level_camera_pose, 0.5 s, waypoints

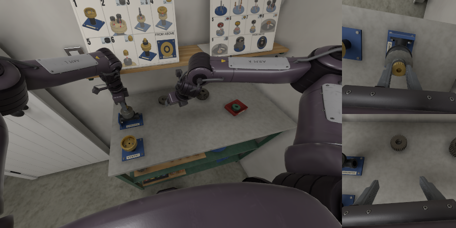R 25 427 426, -20 85 49, 93 0 38, 88. L -266 485 444, 0 100 0, -31 0 95, 28. Base. Head -12 51. Camera 1497, 0 78 62, 100 0 0
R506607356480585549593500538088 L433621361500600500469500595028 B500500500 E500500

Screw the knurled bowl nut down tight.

L433621361500600500464500593043
